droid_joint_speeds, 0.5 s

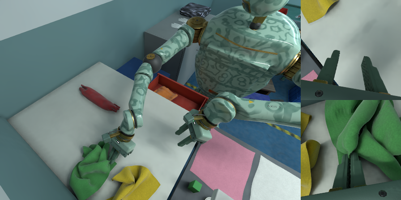R joints 92 16 -85 44 66 -54 56, 823 -194 799, 68 -2 -73, -2 -100 1, 2. L joints 123 17 -111 94 101 -59 47, 607 -12 891, 39 -30 -87, -76 -64 -12, 39. Torso joints 190. Base. Camera 854 4 1405, -50 -34 -79, -61 79 4

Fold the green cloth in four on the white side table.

[0.00, 0.01, 0.00, 0.00, 0.01, 0.00, -0.01, 0.97, 0.00, 0.00, 0.00, 0.00, 0.00, 0.00, 0.00, 0.64, 0.000, 0.000, 0.000, 0.000]
